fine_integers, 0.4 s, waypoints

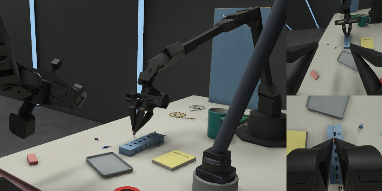R 302 -61 68, -6 45 -89, 100 7 -4, 4. L 304 164 209, 31 -89 -34, -94 -24 -23, 66. Camera -307 599 367, 65 -73 -21, -75 -67 2
30151,-6065,6834,-18763,-19959,-4159,356,30423,16424,20873,16237,-14873,13623,6600

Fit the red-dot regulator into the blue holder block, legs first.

29847,-3920,5434,-18812,-20139,-3579,0,30432,16445,20828,16251,-14924,13618,6600
